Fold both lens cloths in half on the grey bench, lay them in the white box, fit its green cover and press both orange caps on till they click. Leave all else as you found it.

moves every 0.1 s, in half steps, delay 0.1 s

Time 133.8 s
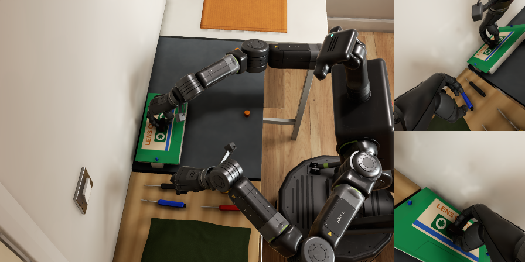C557 R454831475498600501400498510019t515529624i524563625m506563626r489542557l478542552e537802525 L479819407490599504593511465028t515475624i523432625m506431625r490460566l479461559e561795343

R526460532t500498500i500503500m500503500r501497503l500500503 L519500527t500502500i500497500m500498500
R542472558t500496500i500505500m500506500r500499506l501498505 L529502552498496498500
R558488580t500498500l500500503 L540502570497494496500
R566496592r500500503l500500503 L548504581499494496500
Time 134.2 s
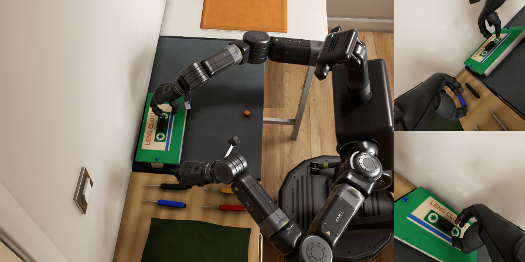C557 R458824481498600501400498510028t515525624i524568625m506568626r490540560l478541555e538799533 L482820412490599504594511467031t515476624i523430625m506430625r490460566l479461559e560794344

R571500598r500500502l500500502e533518612 L550504583500492498500
R573500595r500500502e540514607 L550504583500492498500
R573502597r500500502e547516602 L551504585499494496500e457478544
R571500598r500500502l501500501e554516594 L551506585499494496500
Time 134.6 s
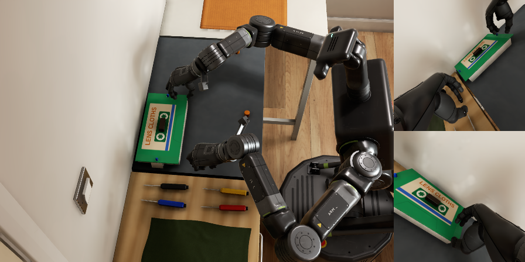C557 R472825500498600501401498510033t515523624i524570625m506571626r490540564l478540558e544803556 L492821428492600503596509472032t515477624i523429625m506429625r490460566l479461559e553792350

R573502599499500496500e562516593 L551506585497494496500
R573500597l500499501e567514588 L551506585497492496500
R570502594l500499501e572512581 L550506583499492496500
R570500594 L550506581500492498500
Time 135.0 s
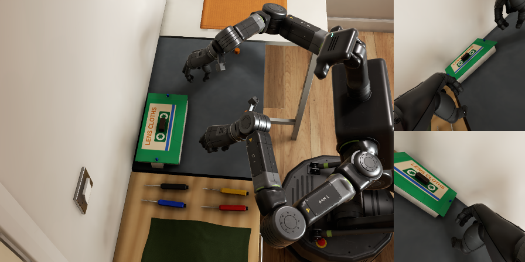C557 R488825521499600501400499510033t515523624i524570625m506571626r490540566l478540559e557806575 L503823447495600501597505477032t515477624i523429625m506429625r490460566l479461559e544787361

R571500596 L550506583500494498500
R570500594 L550506583499494496500
R571500596498500498500 L550506583499494496500
R570502594 L550506581499492496500
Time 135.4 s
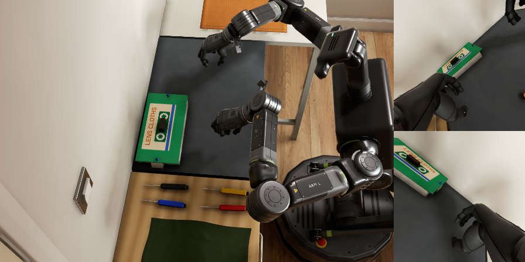C557 R502826541499600501400499510033t515523624i524570625m506571626r490540566l478539560e574808590 L513825464497600500598503482032t515477624i523429625m506429625r490460566l479461559e535784377

R568504590 L548510579500492498500e475484595
R565512585 L548518579500494498500e480490599
R562520579 L547524575500494498500e485494594
R556530572 L546530571501494496500
